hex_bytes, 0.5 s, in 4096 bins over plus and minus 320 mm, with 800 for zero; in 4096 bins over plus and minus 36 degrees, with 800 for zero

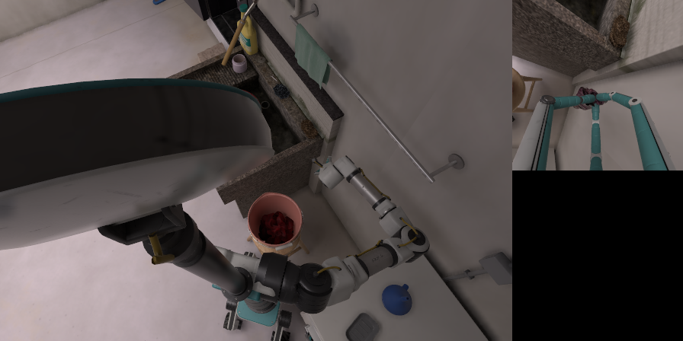R 234 1360 649, 12 82 56, 93 -29 22, 3, tips 0 -12 195, 7 -1 198, -5 -2 199. Base. Camera 2230, -8 90 42, 100 9 0

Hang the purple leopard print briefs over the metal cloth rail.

9708935BE73195681FA11800800800800800800800800800800800800
